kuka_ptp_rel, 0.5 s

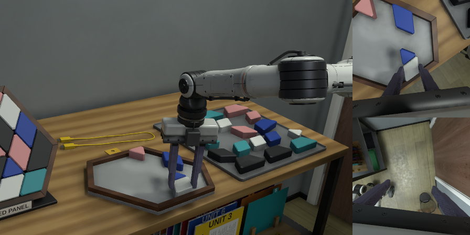R joints -40 125 36 75 118 -88 6, 483 -473 226, 0 0 -100, 0 -100 0, 128. L joints 69 121 -91 110 -85 69 -24, 185 595 37, 0 -1 -100, -20 -98 1, 46. Torso joints 328. Base. Camera -821 1101 692, 83 -39 -39, -37 -92 11

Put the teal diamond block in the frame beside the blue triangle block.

L: PTP_REL {A1 -0.08, A2 0.29, A3 1.02, A4 0.21, A5 0.34, A6 0.88, A7 0.00}
L: GRIP(60.5)
